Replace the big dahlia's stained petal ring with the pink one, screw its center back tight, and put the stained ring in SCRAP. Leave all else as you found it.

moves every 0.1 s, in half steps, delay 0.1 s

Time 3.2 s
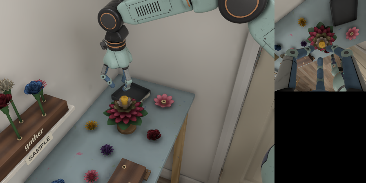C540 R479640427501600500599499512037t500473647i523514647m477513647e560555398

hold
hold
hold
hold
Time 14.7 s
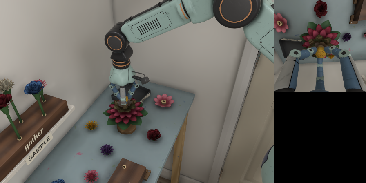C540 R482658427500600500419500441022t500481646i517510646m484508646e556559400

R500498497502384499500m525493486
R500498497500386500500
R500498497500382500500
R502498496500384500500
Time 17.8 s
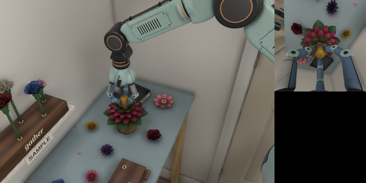C540 R482657427500600500428500569034t500475646i522512646m478512647e557558399

R500500500500620500500
R500500500498618501500
R500500500498618501500
R500500500500618500500
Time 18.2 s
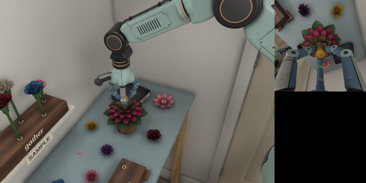C540 R482657427500600500507500600034t500475646i522512646m478512647e556559400

R500500500500616500500
R500500500500618500500
R500500500500618500500
R500500500500610500500
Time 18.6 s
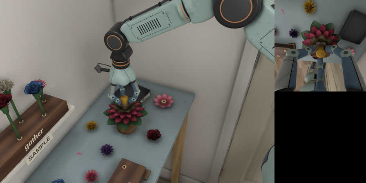C540 R482657427500600500582500557034t500475646i522512646m478512647e556559400

R500500500500570500500
R500500500500524500500
hold
hold
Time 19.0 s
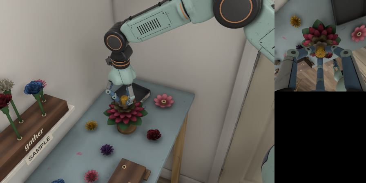C540 R482657427500600500600500508034t500475646i522512646m478512647e556559400

Rt500504500i496498500m505497499
R500502500
Rt500504500m505497500
R500502500501496502500t500504500i500501500m504498500
R500500500501476502500t500504500i501500500m500501500
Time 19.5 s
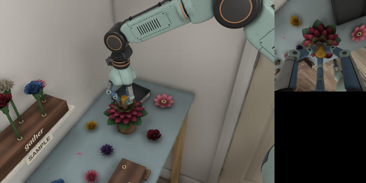C540 R482657427500600500600500508026t500479646i519511647m482510646e556559400

R500500500500452500500t500500501i499500500m501500500
R500500500502422499500t500505498i490494496m509495496
R501500502502398499500t500512494i483490492m518490491
R500500500500388500500t500517491i478487487m523487486
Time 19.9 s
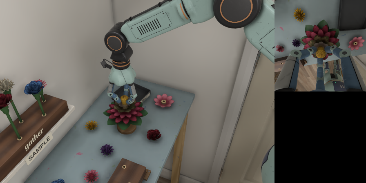C540 R482657427500600500591500542025t500480647i519511647m483510647e556559399

R498500501500384500500i480488488m522489487
R498498501500384500500t500515492
R498498501502384499500i481487489
R497498500502384499500
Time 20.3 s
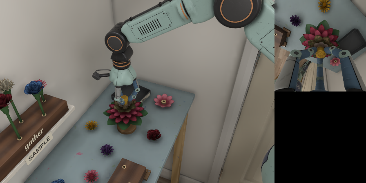C540 R482658427500600500528500596022t500482646i517511646m483508646e557559400

R497498500500384500500
R497498500500386500500
R497498500500384500500
R497498500500382500500
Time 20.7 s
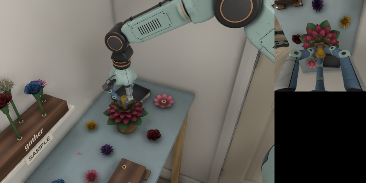C540 R482658427500600500445500584022t500482646i517511646m483508646e557559400

R499498498502384499500
R498498497502384499500
R498498497500386500500
R499498498500382500500i482487489m523491487
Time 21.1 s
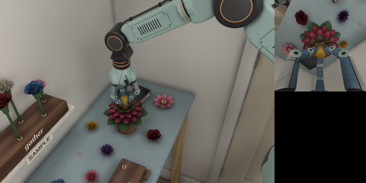C540 R482658427500600501401500512022t500481646i516510646m483508646e556559400

R499498498502384499500
R499498498502382499500
R500498497502382499500
R500498497500386500500
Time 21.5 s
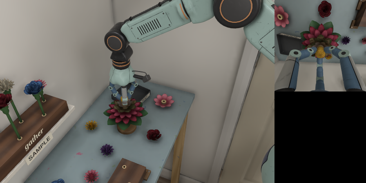C540 R482658427500600500428500430022t500481646i517510646m484508646e556559400

R500498497499382498500
R500498497502382499500
R502498499502382499500
R502498499502384499500
